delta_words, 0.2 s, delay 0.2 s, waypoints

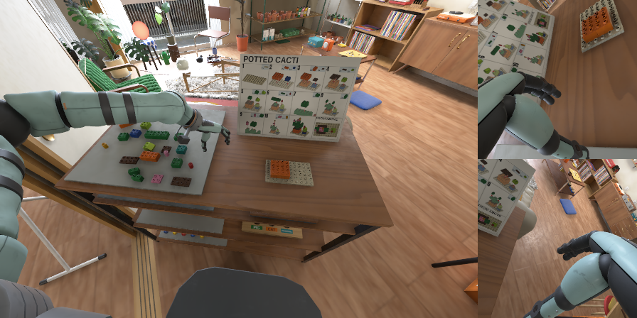R 410 122 251, -4 100 -7, 53 8 85, 81, tips 13 -10 103, 18 89 104, 3 90 105. L -87 418 400, 1 100 0, -90 1 -44, 69, tips 13 2 104, 20 -80 105, 5 -80 105. Base. Head 7 43. Camera 496, -1 78 63, 100 2 0

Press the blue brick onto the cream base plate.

R right 0 ccw 1t500500500 L left 140 up 1 away 50 ccw 20 open 1t500501500i500500500m500500500 B500501500 E500500
